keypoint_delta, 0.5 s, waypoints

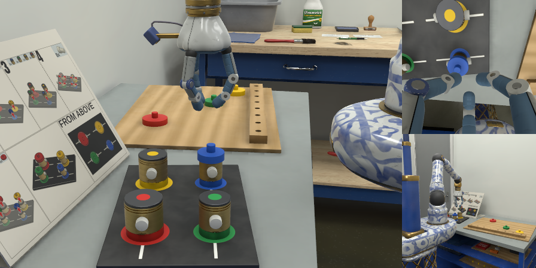R 8 237 836, 2 100 0, 57 -1 82, 24, tips 0 -21 146, 17 10 146, -17 10 146. Base. Camera 399, 0 34 94, 100 0 0

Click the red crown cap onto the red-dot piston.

R438496665494501499504501503t500498501i502501500m498501501 B500500500
